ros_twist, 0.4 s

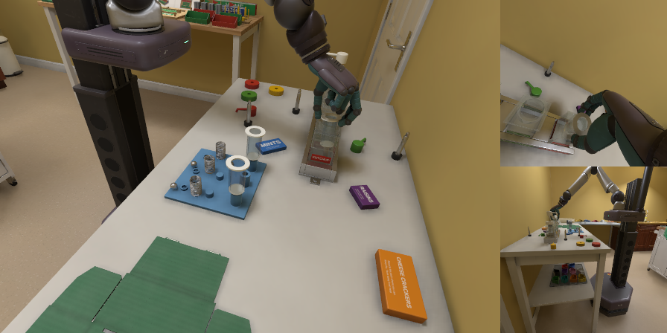R 623 -129 1005, 4 -1 -100, 98 -21 4, 39, tips 16 17 125, 24 71 126, 6 72 125, -10 43 57, -22 42 51. Base. Camera 582 -708 1289, -18 76 -63, 96 28 7

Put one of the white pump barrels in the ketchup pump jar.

twist: {linear: {x: 0.000, y: 0.000, z: -0.008}, angular: {x: 0.00, y: 0.00, z: 0.00}}
gripper: {position: 0.067}
thumb: {thumb_x: -0.002, thumb_y: -0.032, thumb_z: -0.001}
index: {index_x: 0.000, index_y: 0.033, index_z: 0.000}
middle: {middle_x: 0.000, middle_y: 0.039, middle_z: -0.001}
ring: {ring_x: 0.000, ring_y: -0.004, ring_z: 0.010}
little: {little_x: 0.001, little_y: -0.004, little_z: 0.009}
cmd_vel: {linear: {x: 0.000, y: 0.000}, angular: {z: 0.000}}
